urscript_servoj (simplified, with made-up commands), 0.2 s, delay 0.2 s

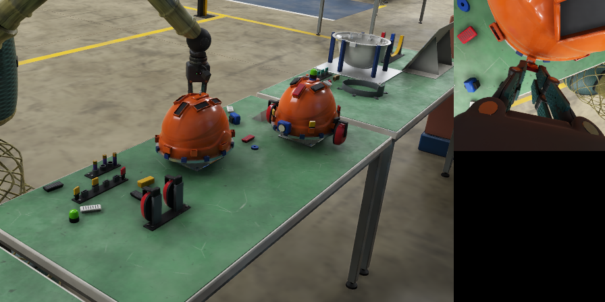R joints 135 13 8 93 -21 -44 111, 808 -269 156, 0 0 -100, -99 15 0, 21. Torso joints 586. Base. Camera 242 -2090 875, 32 84 -43, 94 -33 5
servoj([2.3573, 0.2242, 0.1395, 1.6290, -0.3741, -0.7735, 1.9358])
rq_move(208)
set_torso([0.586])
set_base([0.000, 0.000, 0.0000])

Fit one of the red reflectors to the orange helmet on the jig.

servoj([2.3423, 0.2201, 0.1379, 1.6267, -0.3723, -0.7603, 1.9358])
rq_move(255)
set_base([0.000, 0.000, -0.0004])
